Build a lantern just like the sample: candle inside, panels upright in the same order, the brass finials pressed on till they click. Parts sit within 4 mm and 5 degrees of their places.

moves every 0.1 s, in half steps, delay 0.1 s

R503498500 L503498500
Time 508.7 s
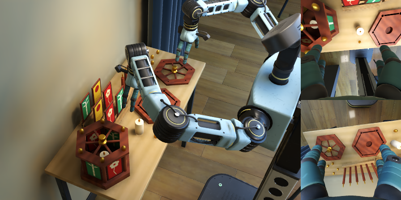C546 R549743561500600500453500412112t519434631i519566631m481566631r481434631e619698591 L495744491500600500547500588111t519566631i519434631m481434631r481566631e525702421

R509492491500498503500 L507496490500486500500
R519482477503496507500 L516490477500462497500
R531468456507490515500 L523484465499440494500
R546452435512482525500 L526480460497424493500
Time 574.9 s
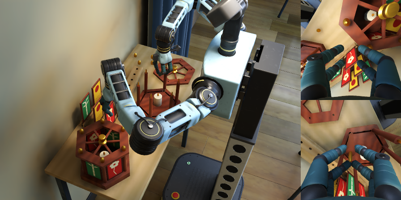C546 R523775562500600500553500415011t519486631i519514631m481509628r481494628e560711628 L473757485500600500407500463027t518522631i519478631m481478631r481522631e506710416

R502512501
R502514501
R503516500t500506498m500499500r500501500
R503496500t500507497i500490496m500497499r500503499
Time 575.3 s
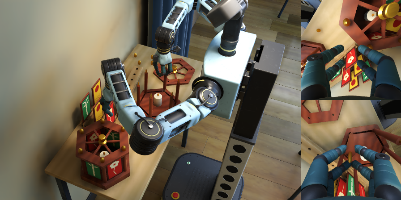C546 R523776562500600500553500415011t519486631i519513631m481509628r481494628e560712628 L473757485500600500407500463027t518522631i519478631m481478631r481522631e506710416

hold
Rt500504499i500494498m500496499r500504499
hold
hold
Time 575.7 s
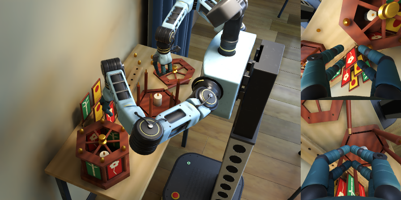C546 R523776562500600500553500415000t519492629i519506628m481508628r481494628e560712628 L473757485500600500407500463027t518522631i519478631m481478631r481522631e506710416

Rt500503499i500496499m500496499
R502500501t500496502i500505503m500503503r500494503
R500494503
R498486503t500497501i500505502m500503502r500495502
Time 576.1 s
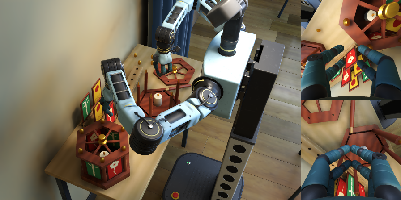C546 R523776562500600500553500415000t519491630i519507630m481509630r481493630e560712628 L473757485500600500407500463027t518522631i519478631m481478631r481522631e506710416

R497482505
hold
hold
hold
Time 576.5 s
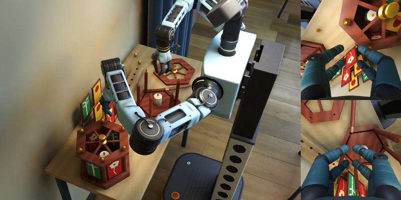C546 R522774563500600500553500415005t519489631i519511631m481511631r481489631e560711628 L473757485500600500407500463027t518522631i519478631m481478631r481522631e506710416

R502498501
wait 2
R503488524502502501500t500493500i500507500m500507500r500493500 L519502521500506500500
R505476552502504501500t500489500i500511500m500511500r500489500 L537504545500512500500
R505458589500508500500 L561508577500524500500
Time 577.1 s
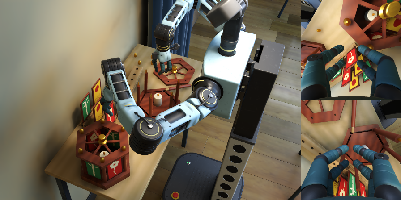C546 R522773564500600501552501415011t519486631i519514631m481513631r481486631e561711629 L474757486500600500407500464027t518522631i519478631m481478631r481522631e506710416

R509448616500512500500 L579510600500534500500
R509438633500514500500 L592512616500546500500
R509434641500518500500 L597516622500554500500e447466592
R507432642500518500500 L599516623501560498500
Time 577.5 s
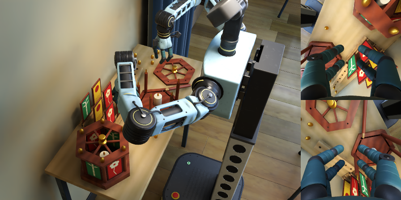C546 R523765581500600500547500412027t519478631i519522631m481521631r481478631e573711635 L485759500500600499402500481027t518522631i519478631m481478631r481522631e501707424

R508432645500520500500 L599516623503564500500
R508432645500520500500 L602516623503568500500
R508432645502520501500 L602516623501570498500
R507434642503518500500 L602518623501574498500
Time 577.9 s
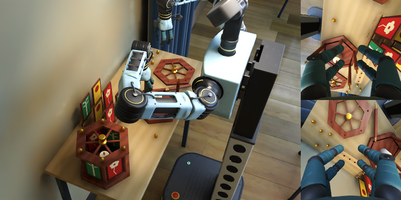C546 R523755603499600499538500407027t519478631i519522631m481522631r481478631e588711640 L500761519499600499401499514027t518522631i519478631m481478631r481522631e493703441

R508436635503516500500e539496503 L601518625501574498500
R509444616503514500500e529492501 L601524625503572500500
R507456591 L600528622503570500500
R504470557 L598536621504568498500
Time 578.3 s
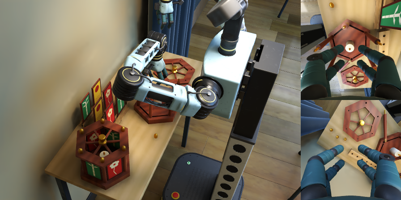C546 R524746623499600499530500405027t519478631i519522631m481522631r481478631e596711640 L515765538499600499413500550027t518522631i519478631m481478631r481522631e489701464

L596544617504564498500e530520648
R500492510 L593556614504558498500
L589568609503552500500
L582584602503544500500
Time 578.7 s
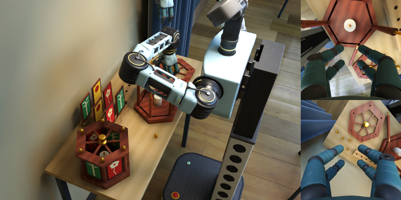C546 R525743628500600500529500404027t519478631i519522631m481522631r481478631e597711640 L529772556500600499434501575027t518522631i519478631m481478631r481522631e493704487

R502498497500500500500 L575600592503536500500
L560616574503528500500
L547626555503520500500
L530616534
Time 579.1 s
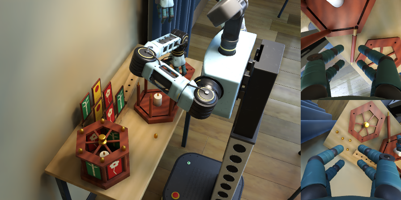C546 R525743629500600500529500404027t519478631i519522631m481522631r481478631e597711640 L540787569500600498450502586027t518522631i519478631m481478631r481522631e501712505

L516594519
L507560507
L503532502
hold
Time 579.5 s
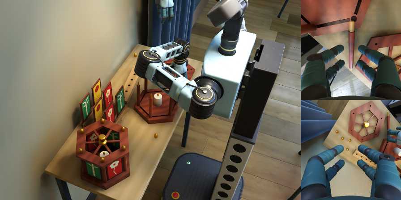C546 R525743628500600500529500404027t519478631i519522631m481522631r481478631e597711640 L543801573500600499453501588027t518522631i519478631m481478631r481522631e506720511

L501504498502500501500
hold
hold
hold
hold
